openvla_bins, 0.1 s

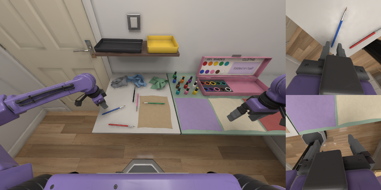R 469 108 451, 0 64 77, 100 0 0, 94. L -243 63 603, 9 58 81, 57 63 -52, 26. Base. Head 0 50. Camera 589, 0 -64 -77

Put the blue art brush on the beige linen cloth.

128 128 128 128 128 128 255 133 133 136 124 129 138 66 128 128 128 128 128
